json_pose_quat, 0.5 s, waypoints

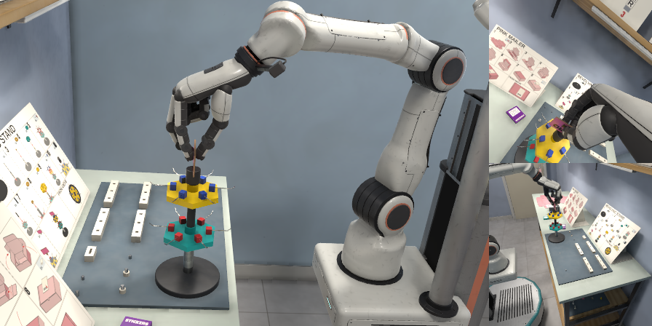R 532 141 320, 8 3 -100, 100 -2 8, 0, tips 21 56 176, 34 75 178, 9 75 178, -15 61 79, -31 59 72. Base. Camera 543 1111 721, -11 -91 -40, -99 8 9
{"arm": {"position": [0.532, 0.141, 0.320], "rotation": [0.020, 0.712, 0.700, 0.039], "gripper": 0.000, "thumb": [0.021, 0.056, 0.176], "index": [0.034, 0.075, 0.178], "middle": [0.009, 0.075, 0.178], "ring": [-0.015, 0.061, 0.079], "little": [-0.031, 0.059, 0.072]}, "base": [0.000, 0.000, 0.000]}

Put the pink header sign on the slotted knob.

{"arm": {"gripper": 0.010, "thumb": [0.021, 0.048, 0.176], "index": [0.034, 0.083, 0.178], "middle": [0.009, 0.084, 0.178], "ring": [-0.015, 0.060, 0.081], "little": [-0.031, 0.058, 0.074]}}
